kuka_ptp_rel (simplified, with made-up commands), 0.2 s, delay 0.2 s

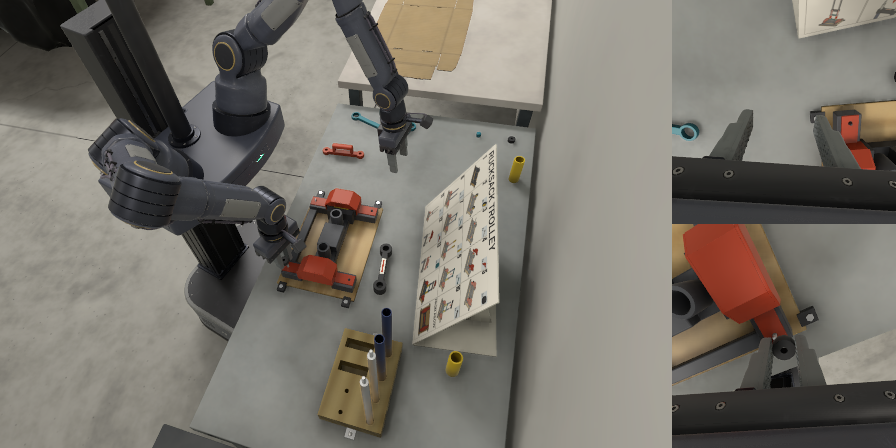R joints 13 59 24 119 95 -41 -92, 368 -122 96, -1 -1 -100, -8 -100 1, 22. L joints 0 45 -17 103 -16 23 7, 483 280 146, 11 0 -99, 9 -100 1, 61. Torso joints 586. Base. Camera 905 -532 1095, -39 46 -80, 84 54 -10

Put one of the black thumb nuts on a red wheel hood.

R: PTP_REL {A1 -0.09, A2 0.38, A3 -0.23, A4 -0.13, A5 -0.49, A6 0.13, A7 0.44}
R: GRIP(0.0)
L: PTP_REL {A1 0.34, A2 -0.03, A3 0.15, A4 -0.54, A5 0.16, A6 0.46, A7 -0.45}
